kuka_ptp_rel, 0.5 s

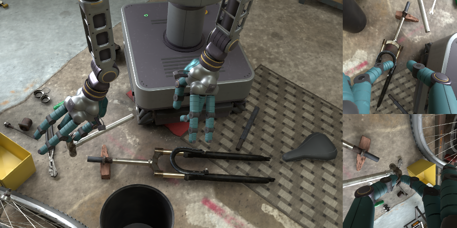R joints 30 96 -17 79 48 -29 -8, 472 -540 229, 7 -42 -91, 38 -83 41, 6, tips 0 -21 232, 37 137 227, 0 13 234, -37 125 232. L joints -18 102 -15 93 143 25 -114, 461 -116 302, 6 -36 -93, -98 -17 0, 40, tips 0 35 232, 37 -164 206, 0 -33 235, -37 -164 207. Torso joints 16. Camera 1372 -420 1402, -62 18 -76, 20 98 7

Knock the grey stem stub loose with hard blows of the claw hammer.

R: PTP_REL {A1 -4.36, A2 0.43, A3 1.04, A4 -1.04, A5 18.06, A6 -0.88, A7 -4.33}
R: GRIP(0.0)
L: PTP_REL {A1 -1.18, A2 4.22, A3 1.55, A4 -5.76, A5 1.53, A6 -3.03, A7 0.75}
L: GRIP(39.4)
